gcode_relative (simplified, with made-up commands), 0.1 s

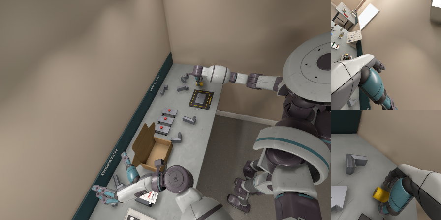R 746 -478 53, -5 -2 -100, 31 -95 0, 62, tips 21 17 153, 33 99 155, 9 99 154. L 498 610 619, 99 -5 -15, -3 -99 10, 119, tips 21 14 152, 30 -130 154, 6 -130 154. Base. Camera 135 607 1204, 47 -43 -77, -80 -58 -17

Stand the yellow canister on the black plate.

T1 G91 G1 X0.0 Y0.8 Z-5.1 A-1.0 B2.5 C0.5 S61.9
